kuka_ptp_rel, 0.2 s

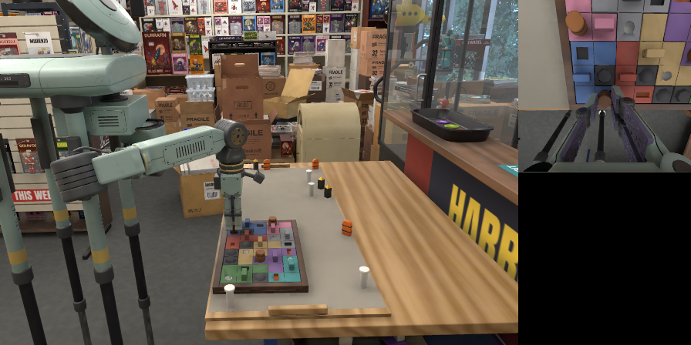R joints 101 100 -73 137 -71 94 38, 494 -163 61, 0 -1 -100, -1 -100 1, 21. Torso joints 619. Base. Camera 565 -1132 550, 0 94 -34, 100 -1 -2

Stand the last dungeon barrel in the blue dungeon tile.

PTP_REL {A1 0.04, A2 -0.25, A3 -0.62, A4 0.23, A5 -0.61, A6 -0.29, A7 0.03}
GRIP(9.8)
